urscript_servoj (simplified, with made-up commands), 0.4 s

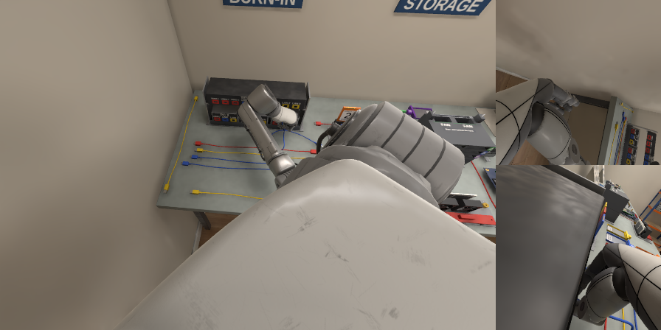R joints 11 14 23 83 -30 -108 118, 406 -617 57, 11 -17 -98, -81 -59 1, 3, tips 16 36 134, 17 63 136, 7 48 67, -11 46 60. L joints -34 56 -51 109 27 28 119, 206 227 51, 33 -93 15, -67 -11 74, 104, tips 9 10 133, 25 -112 135, 6 -113 135, -11 -113 131. Torso joints 911. Base. Head -47 59. Camera 99 -49 751, 36 -38 -85, -73 -69 0
right: servoj([0.1884, 0.2428, 0.3934, 1.4444, -0.5207, -1.8764, 2.0635])
right: rq_move(246)
right: set_thumb([0.016, 0.036, 0.134])
right: set_index([0.017, 0.063, 0.136])
right: set_middle([0.007, 0.048, 0.067])
right: set_ring([-0.011, 0.046, 0.060])
left: servoj([-0.5914, 0.9699, -0.8860, 1.8997, 0.4726, 0.4894, 2.0729])
left: rq_move(0)
left: set_thumb([0.009, 0.010, 0.133])
left: set_index([0.025, -0.112, 0.135])
left: set_middle([0.006, -0.113, 0.135])
left: set_ring([-0.011, -0.113, 0.131])
set_torso([0.911])
set_base([0.000, 0.000, 0.0000])
set_head([-0.8141, 1.0221])

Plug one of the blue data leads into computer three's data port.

right: servoj([0.2019, 0.2552, 0.3965, 1.4144, -0.5150, -1.8625, 2.0678])
right: rq_move(255)
right: set_thumb([0.024, 0.062, 0.124])
right: set_index([0.022, 0.037, 0.124])
left: servoj([-0.5912, 0.9691, -0.8852, 1.9009, 0.4730, 0.4863, 2.0727])
set_base([0.000, 0.000, 0.0002])
